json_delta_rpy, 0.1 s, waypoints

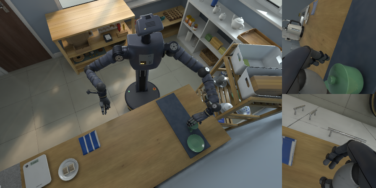R 495 -395 150, 94 0 -33, -33 0 -94, 24, tips 15 27 124, 24 66 125, 6 66 126, -10 40 66, -22 39 59. L 651 342 93, 43 -10 -90, 7 99 -8, 95, tips 15 9 124, 21 -100 126, 4 -102 126, -13 -103 122, -28 -101 104. Base. Camera 887 -145 1201, -45 6 -89, 12 99 1

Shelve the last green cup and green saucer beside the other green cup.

{"right": {"position": {"x": -0.8, "y": -0.4, "z": 0.1}, "thumb": {"thumb_x": 0.1, "thumb_y": 0.4, "thumb_z": -0.1}, "index": {"index_x": 0.4, "index_y": 0.9, "index_z": 0.2}, "middle": {"middle_x": 0.0, "middle_y": 0.6, "middle_z": -0.1}, "ring": {"ring_x": -0.1, "ring_y": -0.2, "ring_z": -0.5}, "little": {"little_x": 0.3, "little_y": -0.1, "little_z": 0.1}}, "left": {"position": {"x": 2.9, "y": -0.6, "z": 20.8}, "rotation": {"roll": 0.4, "pitch": 9.5, "yaw": 7.2}, "thumb": {"thumb_x": 0.0, "thumb_y": 0.3, "thumb_z": 0.4}, "index": {"index_x": 0.0, "index_y": -2.1, "index_z": -0.2}, "middle": {"middle_x": 0.1, "middle_y": 0.4, "middle_z": -0.1}, "ring": {"ring_x": 0.0, "ring_y": -0.2, "ring_z": 0.0}, "little": {"little_x": 0.1, "little_y": -0.3, "little_z": 0.2}}, "base": {"forward": 0.1, "left": 0.0, "turn_left": 0.0}}
